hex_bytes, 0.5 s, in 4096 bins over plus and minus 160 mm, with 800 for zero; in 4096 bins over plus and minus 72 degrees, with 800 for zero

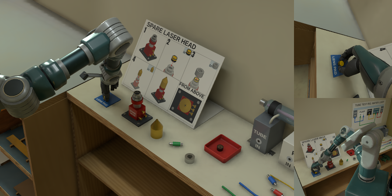R -155 1201 1639, 0 100 0, -15 0 99, 17, tips 15 30 124, 24 63 125, 6 62 125, -10 41 65, -22 39 58. Base. Camera 1222, 1 59 81, 100 -1 0

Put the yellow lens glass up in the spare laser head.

7DC7DB6B6800800800FBA8028097EF7FE7E17F98007DF7F48018007CF7FC80F7E2800800800
